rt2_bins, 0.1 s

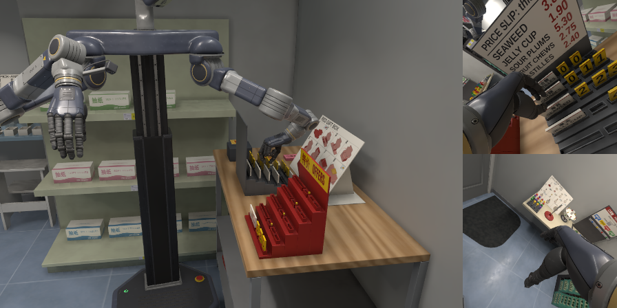R 531 -191 415, 0 0 -100, 100 0 0, 96, tips 15 -12 123, 21 106 124, 4 106 125, -13 107 122, -28 104 102. L 80 466 139, -4 -22 -98, 19 96 -22, 12, tips 15 -34 124, 24 -61 126, 6 -60 125, -10 -40 66, -21 -39 60. Base. Camera 1415 -48 700, -91 24 -35, 25 97 1

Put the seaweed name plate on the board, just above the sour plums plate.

0 128 128 128 128 128 128 0 128 128 128 128 128 128 128 128 128 128 128 128 128 128 128 127 129 125 128 127 131 222 128 128 128 128 128 128 128 128 128 128 128 128 128 128 128 128 128 128
